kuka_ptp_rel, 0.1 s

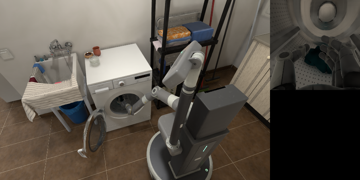R joints -4 108 45 66 11 -78 69, 781 361 370, 96 20 -18, 20 -98 0, 31, tips 0 -28 176, 30 26 178, 0 26 178, -30 25 178. Torso joints 470. Camera -403 458 1677, 68 -16 -71, -28 -96 -6

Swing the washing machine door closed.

PTP_REL {A1 1.66, A2 -1.41, A3 0.79, A4 5.56, A5 1.13, A6 -2.32, A7 -1.35}
